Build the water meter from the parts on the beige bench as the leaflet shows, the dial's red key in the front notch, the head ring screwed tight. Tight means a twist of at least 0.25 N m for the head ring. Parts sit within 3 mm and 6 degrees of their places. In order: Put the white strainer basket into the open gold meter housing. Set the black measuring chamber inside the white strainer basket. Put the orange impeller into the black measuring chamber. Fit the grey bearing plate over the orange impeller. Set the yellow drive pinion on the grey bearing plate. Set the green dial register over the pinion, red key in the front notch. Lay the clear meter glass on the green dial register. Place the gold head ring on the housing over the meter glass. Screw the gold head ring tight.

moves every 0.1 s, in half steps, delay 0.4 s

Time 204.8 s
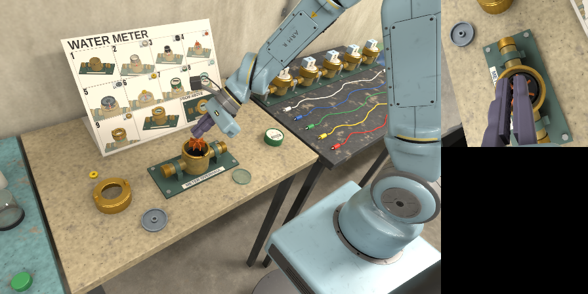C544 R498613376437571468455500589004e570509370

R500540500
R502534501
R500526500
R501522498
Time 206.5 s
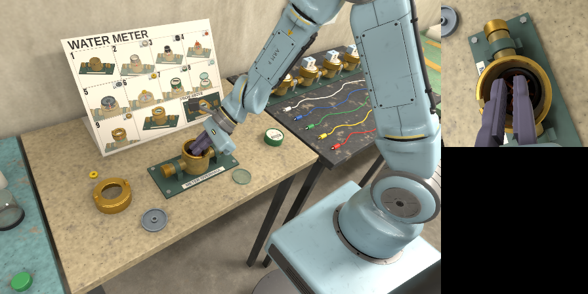C544 R498627376437571469456500590016e561517377

hold
R497472501500498500500
R493448495503494499507
R483458464505488493500
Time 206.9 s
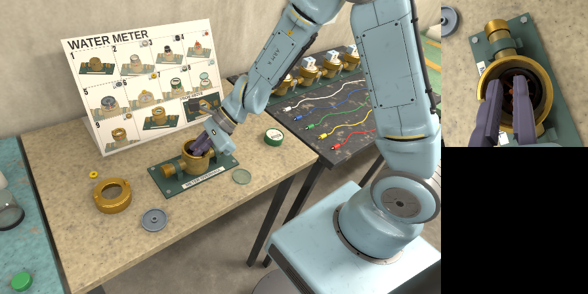C544 R498627376437571469456500590013e561517377

R472486430506484489500
R463514414507480488500
R465530413509480488500
R465538415509480488500
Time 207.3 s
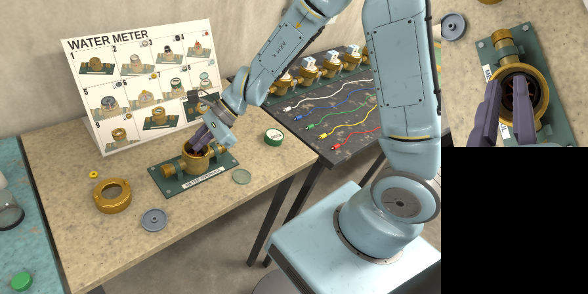C544 R497620373440573467452500588020e565513372

R467538416508480490500
R468540418508480490500
R473542428508484490500
R478540448507486492500
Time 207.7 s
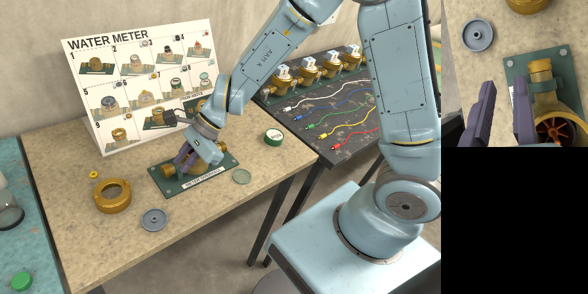C544 R489625355452580463440500580020e556515365

R486536467506490496500
R495522485503494497500
R499508496
R500500500
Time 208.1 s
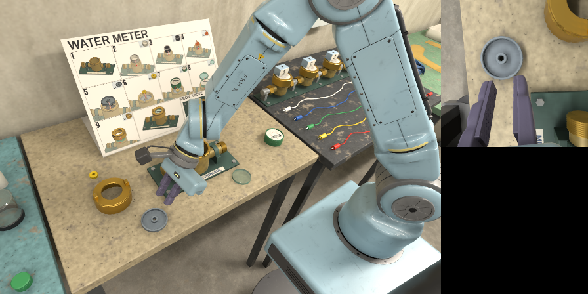C544 R482634340463585462430500571020e544521357

hold
R499502497
R490510488
R482520479
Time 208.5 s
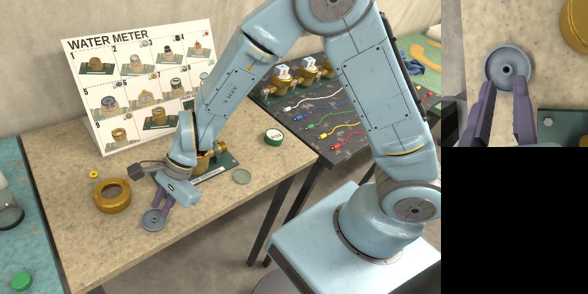C544 R482637338465586463428500569020e542523356

R483522481
R491518490
R497512497
R499506497
hold
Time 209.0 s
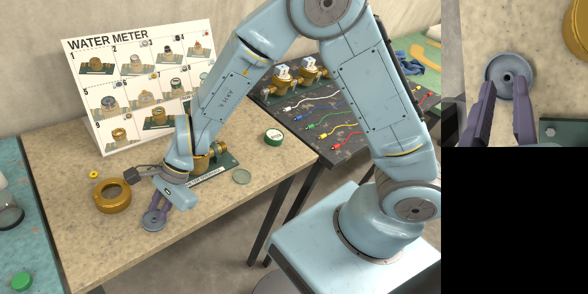C544 R479640335465586463428500569020e538526356

R500500500
R500500500500500500492
hold
R500500500
